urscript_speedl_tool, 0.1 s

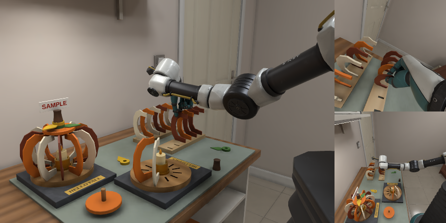R 46 278 1038, -8 98 17, 69 -7 72, 0, tips 15 39 125, 16 55 126, 7 43 74, -10 40 66, -21 39 59. Base. Camera 422, 0 25 97, 100 -1 0

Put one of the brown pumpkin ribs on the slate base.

speedl(in_tool([0.012, 0.001, -0.056, 0.00, 0.00, 0.00]), a=5)
rq_move(255)
set_thumb([-0.003, 0.011, -0.002])
set_index([0.002, -0.013, -0.002])
set_middle([0.000, 0.000, 0.000])
set_ring([0.000, 0.000, 0.000])
set_little([0.000, 0.000, 0.000])
set_base([0.000, 0.000, 0.00])
